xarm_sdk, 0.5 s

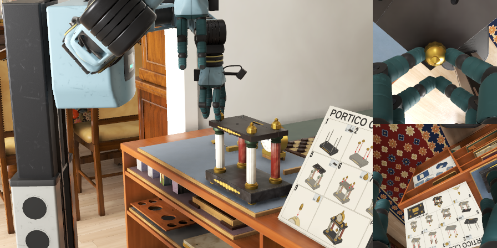R 268 -231 424, 0 0 -100, 0 100 0, 112, tips 19 -66 131, 19 66 131, -19 66 131, -19 -66 131. L 318 168 210, 0 0 -100, -24 -97 0, 18, tips 18 17 130, 19 -17 131, -19 -5 127, -19 6 127. Base. Camera 276 -1463 603, -2 97 -25, 100 1 -2
right.set_servo_cartesian([268.1, -231.5, 423.7, -180.0, -0.1, 180.0])
right.set_gripper_position(850)
right.move_thumb(18.6, -65.9, 131.1)
right.move_index(18.6, 65.7, 131.2)
right.move_middle(-18.6, 65.7, 131.2)
right.move_ring(-18.6, -65.7, 131.2)
left.set_servo_cartesian([317.7, 167.9, 210.2, -180.0, -0.1, -14.0])
left.set_gripper_position(133)
left.move_thumb(18.1, 17.1, 130.1)
left.move_index(18.6, -16.7, 130.5)
left.move_middle(-18.6, -4.6, 126.8)
left.move_ring(-18.6, 6.3, 127.1)
base.move(0.0, 0.0, 0.0)

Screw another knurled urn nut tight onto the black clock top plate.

right.set_servo_cartesian([268.4, -231.0, 424.0, -180.0, -0.1, 180.0])
left.set_servo_cartesian([332.6, 180.7, 209.7, -180.1, -0.1, -79.9])
left.set_gripper_position(18)
left.move_thumb(18.1, 1.4, 124.0)
left.move_index(18.6, 8.7, 118.1)
left.move_middle(-18.6, 8.0, 119.8)
left.move_ring(-18.6, -7.3, 119.6)
base.move(0.1, 0.0, 0.0)
